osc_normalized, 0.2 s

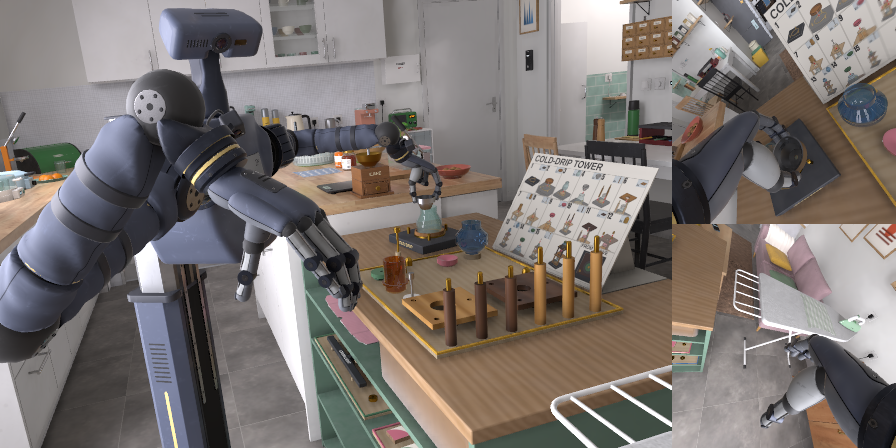R 374 -500 299, 0 0 -100, 100 0 0, 96, tips 15 -12 123, 21 106 124, 4 106 125, -13 107 122, -28 104 102. L 398 591 165, 0 0 -100, -82 -57 0, 50, tips 15 -12 125, 24 -77 126, 6 -77 126, -10 -43 56, -22 -42 51. Base. Camera 564 -992 496, -27 93 -24, 96 25 -9

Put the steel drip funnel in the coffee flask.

[0.000, 0.000, 0.000, 0.000, 0.000, 0.000, -1.00, 0.000, 0.000, 0.000, 0.000, 0.000, 0.000, 0.000, 0.000, 0.000, 0.000, 0.000, 0.000, 0.000, 0.000, 0.000, -0.008, 0.163, 0.032, -0.005, -0.006, 0.209, 0.25, 0.000, 0.000, 0.000, 0.000, 0.000, 0.000, 0.000, 0.000, 0.000, 0.000, 0.000, 0.000, 0.000, 0.000, 0.000, 0.000, 0.000, 0.000]
